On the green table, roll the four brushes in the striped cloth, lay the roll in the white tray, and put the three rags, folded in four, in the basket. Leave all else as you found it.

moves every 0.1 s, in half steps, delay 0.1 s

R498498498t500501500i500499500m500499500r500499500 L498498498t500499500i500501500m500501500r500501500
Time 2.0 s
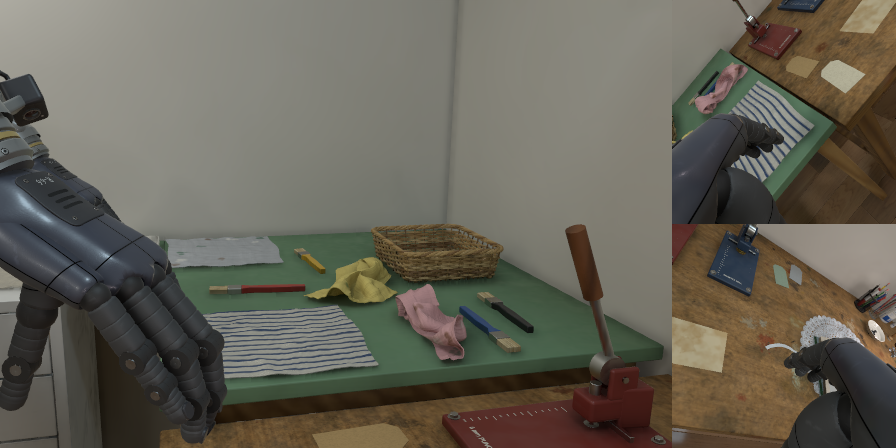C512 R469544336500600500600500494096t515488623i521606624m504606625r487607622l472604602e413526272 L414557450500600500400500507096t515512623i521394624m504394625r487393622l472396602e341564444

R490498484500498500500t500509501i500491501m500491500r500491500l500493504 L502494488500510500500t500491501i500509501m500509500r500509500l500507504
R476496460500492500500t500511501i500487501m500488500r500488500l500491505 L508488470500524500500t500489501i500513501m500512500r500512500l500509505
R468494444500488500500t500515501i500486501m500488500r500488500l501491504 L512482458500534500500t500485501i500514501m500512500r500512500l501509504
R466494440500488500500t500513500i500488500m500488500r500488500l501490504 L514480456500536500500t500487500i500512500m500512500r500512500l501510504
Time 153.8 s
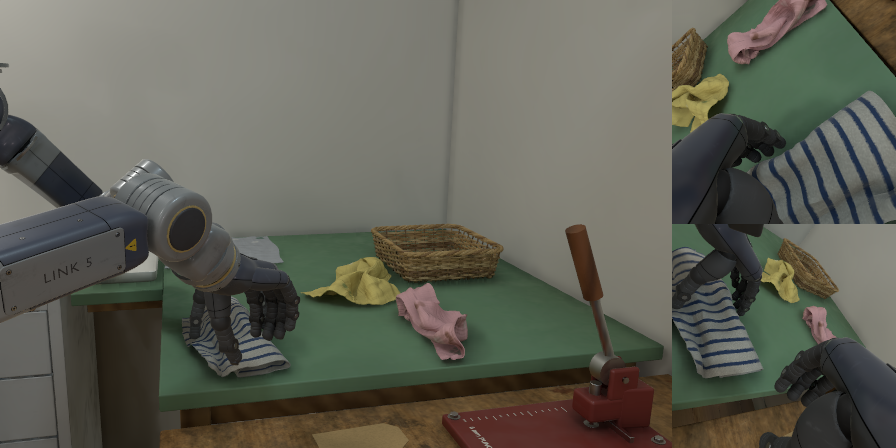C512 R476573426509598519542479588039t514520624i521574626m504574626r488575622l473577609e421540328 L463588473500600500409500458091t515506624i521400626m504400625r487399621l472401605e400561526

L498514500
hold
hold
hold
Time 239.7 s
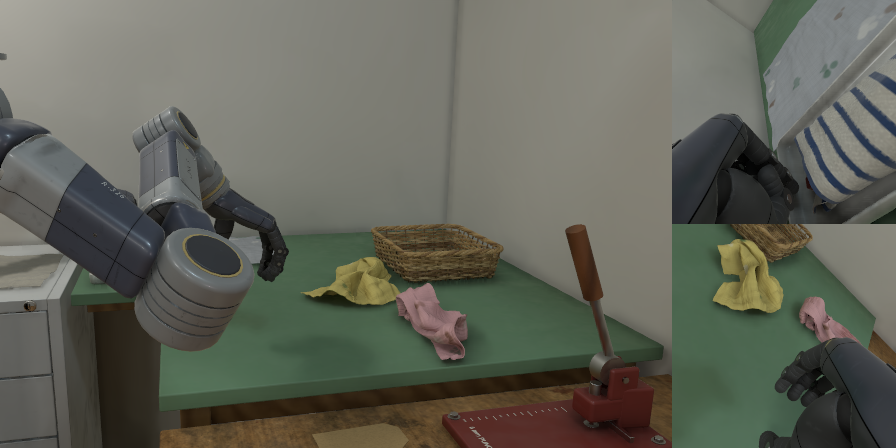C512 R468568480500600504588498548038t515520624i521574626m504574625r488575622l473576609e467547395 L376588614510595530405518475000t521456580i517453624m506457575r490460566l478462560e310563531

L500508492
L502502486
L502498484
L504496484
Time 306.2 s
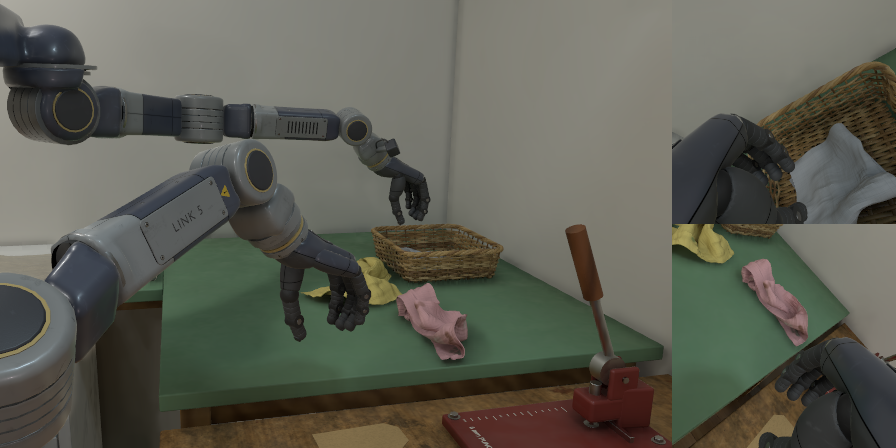C512 R496571435503599510576491564040t515519625i521574626m504574626r487575621l473577610e448543341 L540566584510599505412512455029t515475625i521431626m504431625r488430622l473428610e434516554

L482472542498524504500
L478476548500530504500
L478478550502530502500
L480482540502526502500
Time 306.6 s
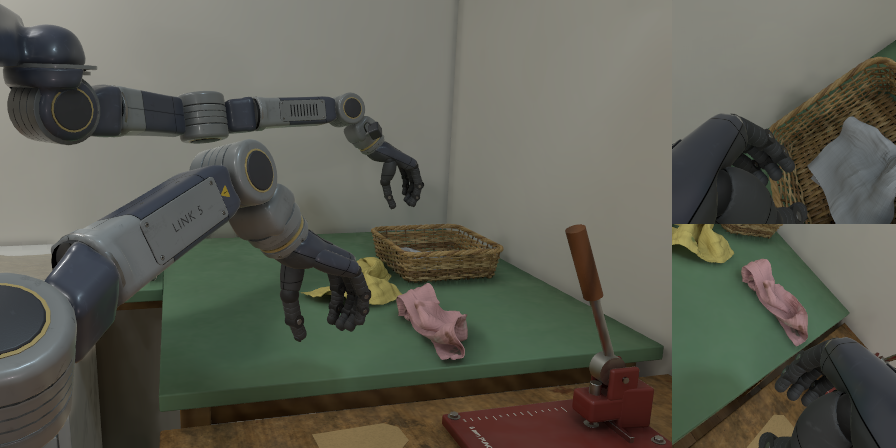C512 R496571435503599510576491564040t515519625i521574626m504574626r487575621l473577610e448543341 L535560596509600502404509474029t515475625i521431626m504431625r488430622l473428610e437514552

L486488518502518502500
hold
L494498500
hold
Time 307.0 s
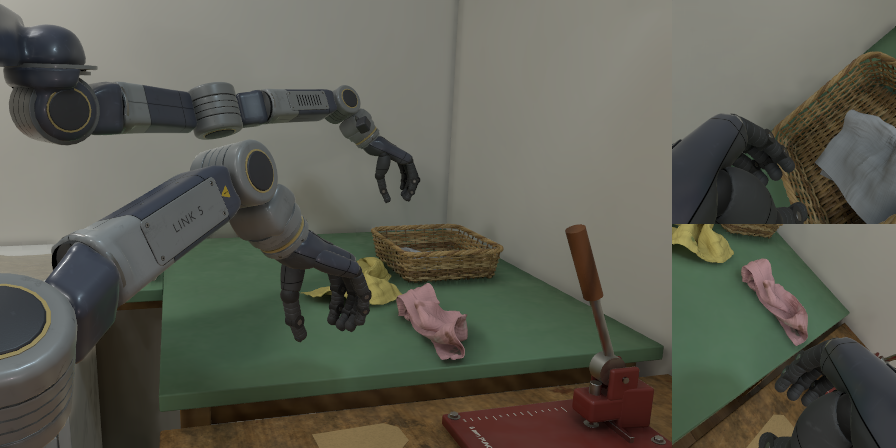C512 R496571435503599510576491564040t515519625i521574626m504574626r487575621l473577610e448543341 L534558598508600502402508482029t515475625i521431626m504431625r488430622l473428610e442511548

hold
hold
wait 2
L494496494
hold
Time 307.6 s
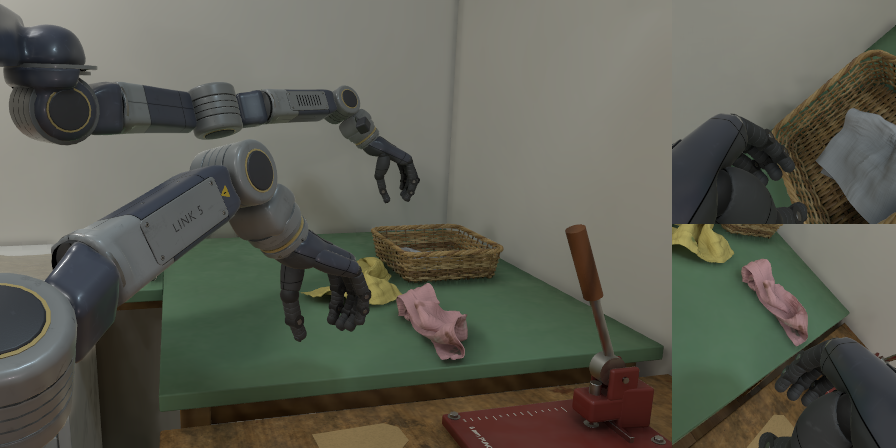C512 R496571435503599510576491564040t515519625i521574626m504574626r487575621l473577610e448543341 L534559599508600502402508482029t515475625i521431626m504431625r488430622l473428610e442511548

hold
hold
L508504476500490498500t500495500i500504500m500503500r500504500l500503500
L518514454500480498500t500494500i500506500m500505500r500506500l500504500e466518524
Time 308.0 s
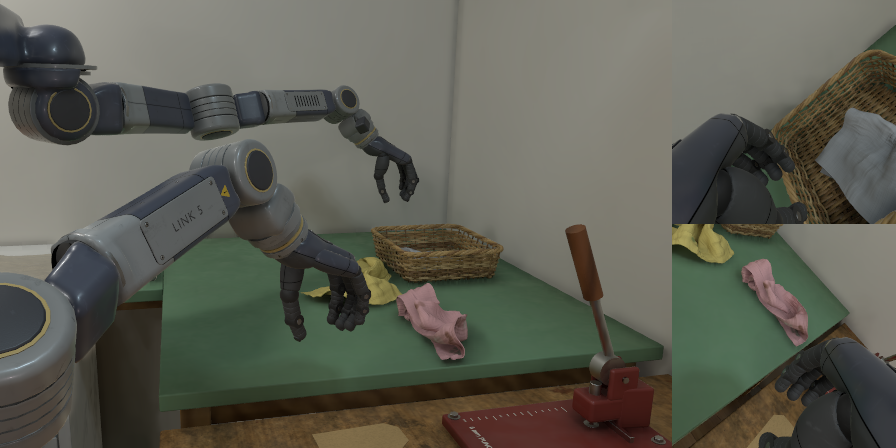C512 R496571435503599510576491564040t515519625i521574626m504574626r487575621l473577610e448543341 L534559598508600502402508481029t515475625i521431626m504431625r488430622l473428610e439513551

L522520442500476498500t500494500m500505500l500504500e476512516
L524518440500476496500t500495500i500506500m500505500r500506500l500505500e492506506
L526520440498476496500t500495500i500506500m500505500r500506500l500505500e504498498
L524520442498476498500t500495500i500506500m500505500r500506500l500506500e514498490
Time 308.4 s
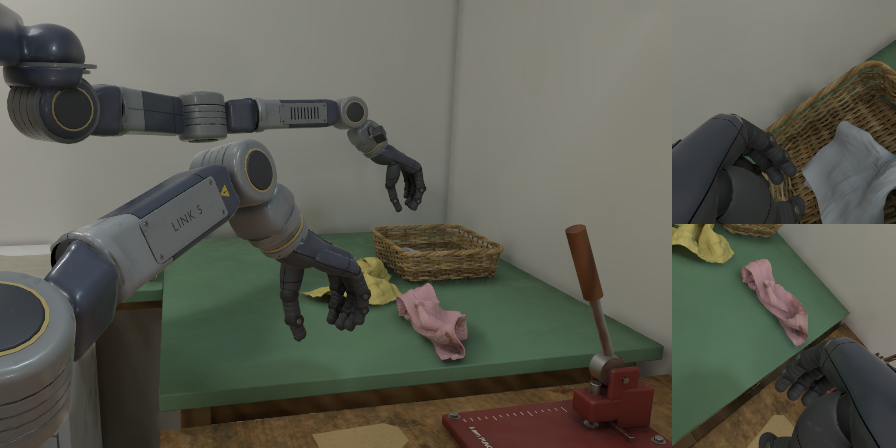C512 R496570435503599510576491564040t515519625i521574626m504574626r487575621l473577610e448542341 L539562588509600504406510466017t515469625i521437626m504436625r488437622l473433610e435515553

L516510460500482498500t500495500m500505500l500506500e514500490
Lt500496499i500503499m500501500e508500494
L498498498t501488496i499507498m500503499
Lt499500500i500501500m500502500
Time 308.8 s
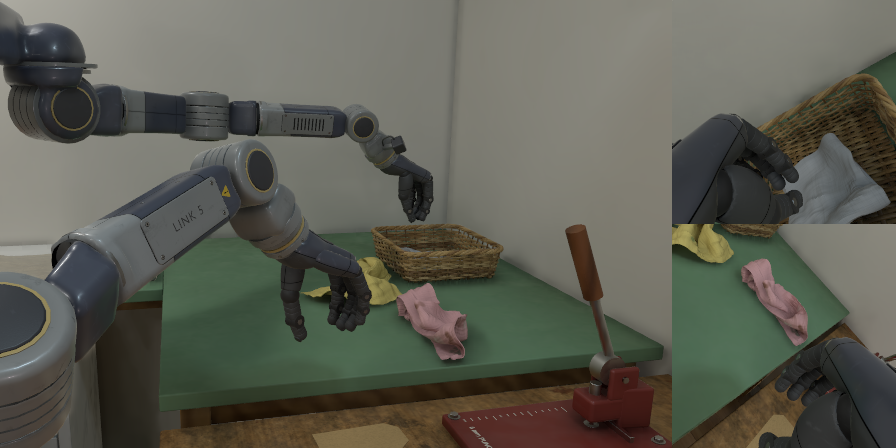C512 R496571435503599510576491564040t515519625i521574626m504574626r487575621l473577610e448542341 L543565580510599505411511455005t516463625i521443625m504442625r488443622l473440610e437514553

Lt499502501
hold
Li500499500
hold
L498498500
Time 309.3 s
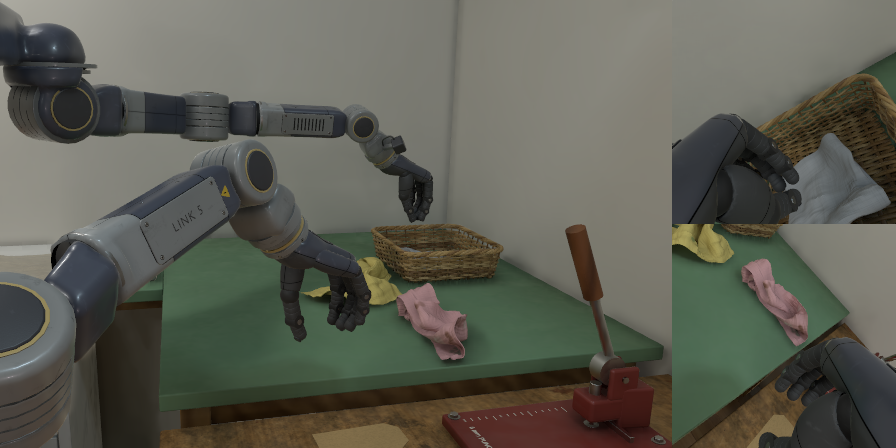C512 R496571435503599510576491564040t515519625i521574626m504574626r487575621l473577610e448543341 L543566580510599505411511455003t515462625i521444625m504444625r488443622l473441610e437514552

hold
hold
hold
L502514482498494502500
L506530468498488504500
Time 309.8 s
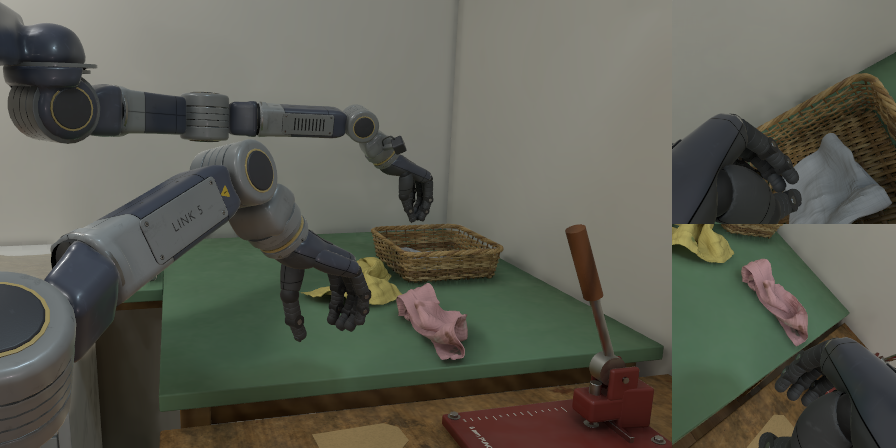C512 R496571435503599510576491564040t515519625i521574626m504574626r487575621l473577610e448543341 L543566580510599504411511455003t515462625i521444625m504444625r488443622l473441610e437514552

L508538460498484506500
L508538462496484506500
L506538462496484506500
L506536466498486504500e528506474
